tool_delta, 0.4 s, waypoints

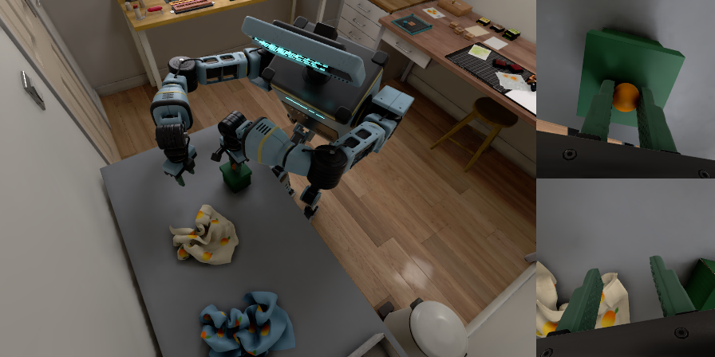R -248 798 519, 0 100 0, 43 0 90, 47. L -83 816 584, -2 100 -1, -62 -1 78, 23. Base. Camera 930, 4 84 55, 100 -5 0

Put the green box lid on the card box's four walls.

R499501500500500500500 L498500518500500500489 B500500500
